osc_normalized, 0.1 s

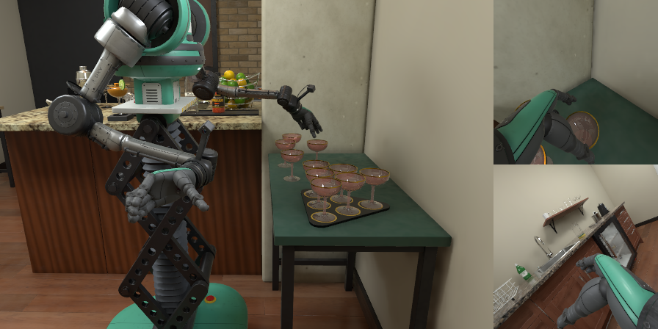R 119 -543 216, 31 -93 -20, -92 -34 17, 96, tips 15 -12 123, 21 106 124, 4 106 125, -13 107 122, -28 104 102. L 519 398 147, 48 -16 -86, -32 -95 0, 96, tips 15 12 123, 24 -104 125, 7 -106 126, -10 -41 66, -21 -40 59. Base. Camera 271 -1140 465, -3 96 -28, 100 3 -1

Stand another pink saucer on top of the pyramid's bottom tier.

[0.000, 0.000, 0.000, 0.000, 0.000, 0.000, -1.00, 0.000, 0.000, 0.000, 0.000, 0.000, 0.000, 0.000, 0.000, 0.000, 0.000, 0.000, 0.000, 0.000, 0.000, 0.000, 0.003, 0.000, -0.033, 0.000, 0.000, 0.000, -1.00, 0.000, 0.000, 0.000, 0.000, 0.000, 0.000, 0.000, 0.000, 0.000, 0.000, 0.000, 0.000, 0.000, 0.000, 0.000, 0.000, 0.000, 0.000]
